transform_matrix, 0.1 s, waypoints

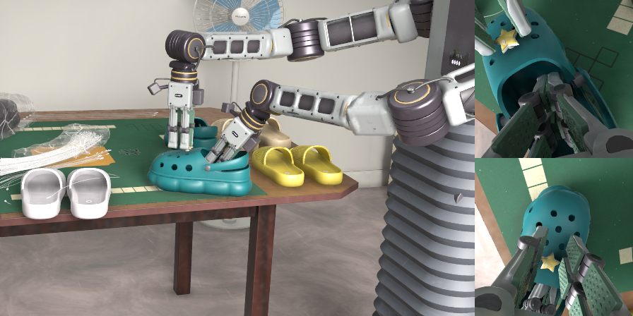R 665 -358 120, 1 0 -100, -53 -85 -1, 26. L 587 -322 66, 42 -42 -80, -71 -70 0, 0. Camera 1184 1324 585, -36 -89 -28, -93 36 6
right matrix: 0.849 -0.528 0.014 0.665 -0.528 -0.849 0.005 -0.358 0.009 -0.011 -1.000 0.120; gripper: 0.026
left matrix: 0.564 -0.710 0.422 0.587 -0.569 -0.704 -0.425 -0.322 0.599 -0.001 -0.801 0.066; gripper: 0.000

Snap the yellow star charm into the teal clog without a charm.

right matrix: 0.872 -0.489 0.026 0.666 -0.489 -0.872 0.001 -0.357 0.022 -0.014 -1.000 0.119; gripper: 0.000
left matrix: 0.569 -0.704 0.424 0.587 -0.565 -0.710 -0.420 -0.319 0.597 -0.001 -0.802 0.051
